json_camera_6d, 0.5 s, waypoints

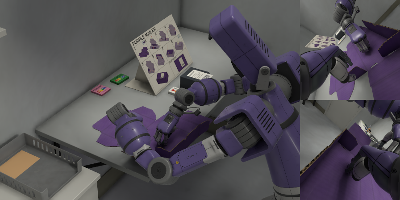R 61 189 2025, -19 82 54, -60 33 -72, 0, tips 10 43 120, 22 41 122, 4 52 125, -13 51 122. L -71 143 1950, -12 71 69, -58 52 -63, 29, tips 15 -26 124, 21 -70 125, 4 -70 125, -13 -71 122. Base. Camera 1273, 0 -84 -54
{"right": {"position": [0.061, 0.189, 2.025], "rotation": [0.775, 0.458, -0.436, -0.604, 0.334, -0.723], "gripper": 0.000, "thumb": [0.010, 0.043, 0.120], "index": [0.022, 0.041, 0.122], "middle": [0.004, 0.052, 0.125], "ring": [-0.013, 0.051, 0.122]}, "left": {"position": [-0.071, 0.143, 1.950], "rotation": [0.807, 0.474, -0.353, -0.579, 0.518, -0.630], "gripper": 0.029, "thumb": [0.015, -0.026, 0.124], "index": [0.021, -0.070, 0.125], "middle": [0.004, -0.070, 0.125], "ring": [-0.013, -0.071, 0.122]}, "base": [0.000, 0.000, 0.000]}

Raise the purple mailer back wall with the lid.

{"right": {"position": [0.064, 0.200, 2.034], "rotation": [0.776, 0.451, -0.441, -0.607, 0.342, -0.717], "gripper": 0.000, "thumb": [0.010, 0.043, 0.121], "index": [0.025, 0.050, 0.125], "middle": [0.003, 0.051, 0.124], "ring": [-0.013, 0.051, 0.122]}, "left": {"position": [-0.083, 0.164, 1.997], "rotation": [0.786, 0.507, -0.354, -0.585, 0.424, -0.691], "gripper": 0.019, "thumb": [0.015, -0.031, 0.124], "index": [0.021, -0.065, 0.125], "middle": [0.004, -0.068, 0.125], "ring": [-0.013, -0.067, 0.122]}, "base": [0.000, 0.000, 0.000]}
